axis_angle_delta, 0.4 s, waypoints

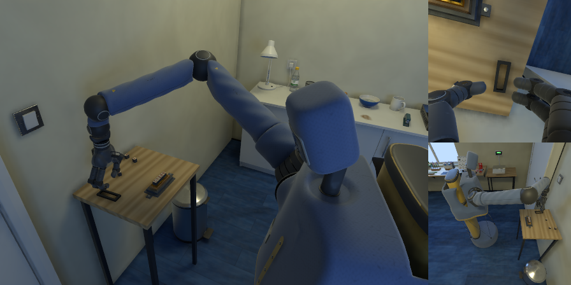R 816 -303 882, 4 -1 -100, 8 100 0, 48, tips 0 -37 162, 15 34 160, -15 34 160. Base. Camera 216 491 1658, 16 -83 -54, -98 -21 2

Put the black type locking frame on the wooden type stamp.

position: 1.1 0.5 -4.6; rotation: 0.08 0.43 -0.90 5.6; gripper: 4.7; thumb: 0.0 0.1 -0.3; index: 0.0 0.0 0.1; middle: 0.0 0.1 0.0
base: 0.0 0.0 0.0
